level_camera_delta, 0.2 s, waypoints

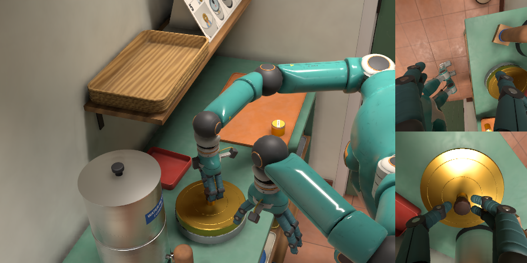R -18 977 999, 0 100 0, 37 0 -93, 35, tips 0 -26 145, 12 26 147, -12 26 147. L 109 859 737, 0 100 0, -84 0 55, 126, tips 0 75 145, 12 -74 147, -12 -74 147. Camera 1087, -3 61 79, 100 6 0

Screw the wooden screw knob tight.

R499500499500442500501t500499500i500500500m500500500
